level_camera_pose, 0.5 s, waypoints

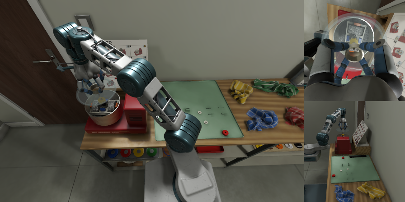R -287 470 454, 0 100 0, 54 0 84, 47, tips 0 -33 156, 33 0 156, 0 33 156, -33 0 157. Base. Camera 776, 0 79 62, 100 0 0
R428617363500600500554500584047t500500500i500500500m500500500r500500500 B500500500

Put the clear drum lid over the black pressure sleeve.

R429627363500600500554500584032t500519492i467501483m500467483r534501482
